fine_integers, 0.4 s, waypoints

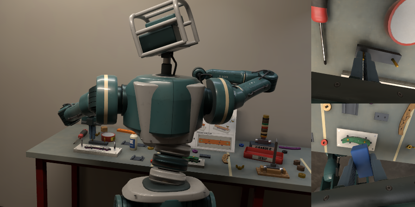R 292 -210 1027, 1 0 -100, 1 -100 0, 30. L 590 269 839, 0 0 -100, -35 -94 0, 4. Base. Camera -1063 243 1388, 96 -18 -21, -18 -98 5
29178,-21030,102656,-31406,-118,-188,2963,59043,26904,83872,30909,-5509,56,449,0,0,0

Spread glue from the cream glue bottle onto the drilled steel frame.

29181,-20928,102574,-31383,-117,-133,2099,57131,26889,87082,30892,-5590,70,20,-12,-20,2
